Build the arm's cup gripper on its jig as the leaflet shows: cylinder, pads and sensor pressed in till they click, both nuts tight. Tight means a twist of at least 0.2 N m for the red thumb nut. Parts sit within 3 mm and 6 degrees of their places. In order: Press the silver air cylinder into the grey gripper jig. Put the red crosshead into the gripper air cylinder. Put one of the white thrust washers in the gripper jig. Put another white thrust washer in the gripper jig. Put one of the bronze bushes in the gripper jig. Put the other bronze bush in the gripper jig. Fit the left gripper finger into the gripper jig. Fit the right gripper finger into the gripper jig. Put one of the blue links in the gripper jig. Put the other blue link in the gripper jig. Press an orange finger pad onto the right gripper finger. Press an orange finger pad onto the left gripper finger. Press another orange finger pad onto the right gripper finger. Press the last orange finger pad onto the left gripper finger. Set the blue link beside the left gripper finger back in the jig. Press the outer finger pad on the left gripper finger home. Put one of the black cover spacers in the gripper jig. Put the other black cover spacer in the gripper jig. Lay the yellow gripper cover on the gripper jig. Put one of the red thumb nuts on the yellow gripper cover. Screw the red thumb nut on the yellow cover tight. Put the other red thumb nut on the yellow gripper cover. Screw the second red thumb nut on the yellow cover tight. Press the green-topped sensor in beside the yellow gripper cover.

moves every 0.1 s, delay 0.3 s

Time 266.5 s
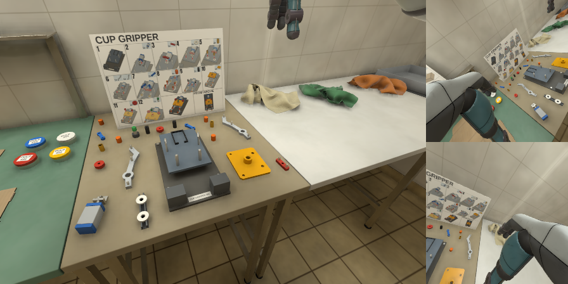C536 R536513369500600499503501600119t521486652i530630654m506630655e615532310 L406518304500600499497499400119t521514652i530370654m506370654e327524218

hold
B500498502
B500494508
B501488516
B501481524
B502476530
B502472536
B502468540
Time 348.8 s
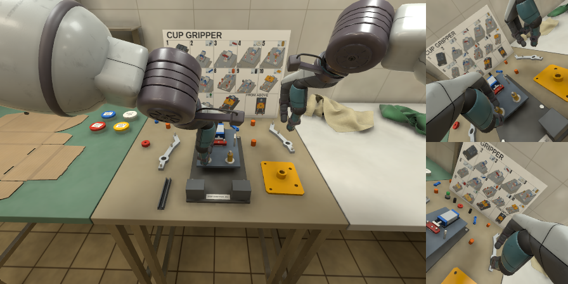C536 R551570368500600499494501600009t521537653i523580655m509555593e647509274 L495582348499600503480503402009t521462653i523421655m509445586e380494301

Lm500500503
L500499500m500500503
L500492500m500500503
L500483500
L500473499
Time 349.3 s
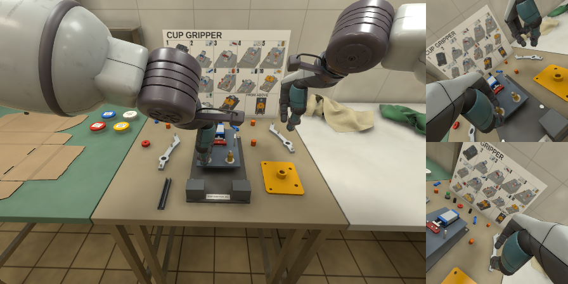C536 R551570368500600499494501600009t521537653i523580655m509555593e647509274 L495582348499600503480503402009t521463653i523421655m509446591e380494301

L500467499
L500471500e497489492
L500480500
L500490500
hold
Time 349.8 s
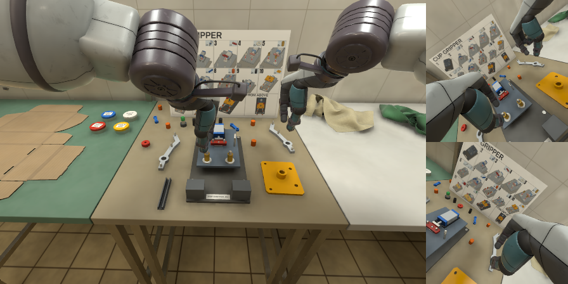C536 R551570368500600499494501600009t521537653i523580655m509555593e647509274 L495570348499600504480504402009t521463653i523421655m509446593e379489297

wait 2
Lt500502501i500497501
Lt499512502i498485502
Lt500529503i498470502
Lt501540500i499464499
Lt501537497i500467496
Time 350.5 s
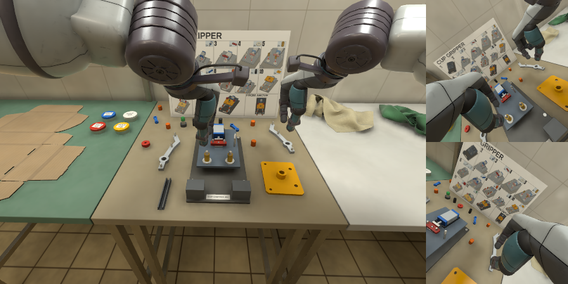C536 R551570369500600499494501600009t521537653i523580655m509555593e647509274 L495566348499600503480503402010t521463653i523420655m509446593e378487296

Li500480496
Lt500510497
hold
hold
hold
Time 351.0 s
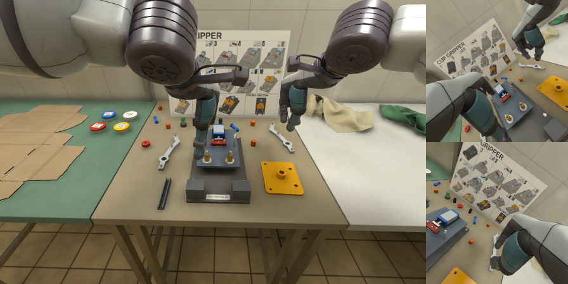C536 R551570369500600499494501600009t521537653i523580655m509555593e647509274 L495566348499600503480503402080t522510653i522373654m509446593e378487296

hold
L498502502500496499500t500492502i500503501
L495504503500492499500t500489501i500506501
L493505504500489500500t500487501i500509501
L492506505500488500500t500489500i500509500
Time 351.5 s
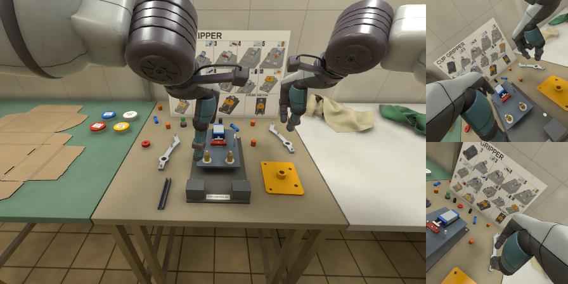C536 R551570369500600499494501600009t521537653i523580655m509555593e647509274 L495566348499600503481503402084t522513652i521372653m509446593e378487296

L492507505500487500500t499489500i500509500
L491507505500486500500t499489500i500509500
L491507505500486500500t500490497i500510500e507501506
L491507505500486500500t501490490i500511495e506503506
L491507505500486500500t503490483i501511489
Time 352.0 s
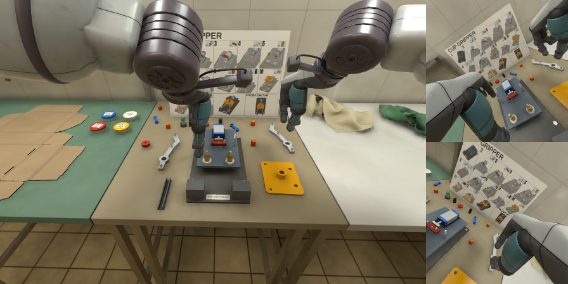C536 R551570369500600499494501600009t521537653i523580655m509555593e647509274 L491569351500600503502503400057t521494653i522387655m509446593e381486297

L491507505499486500500t502492484i502509485
L492506505500486500500t501493490i502508486e505509509
L491507505500486500500t500492496i502508492e501517511
L490508505500486500500i502509497e502515510
L491508505500486500500t500494499i501506499
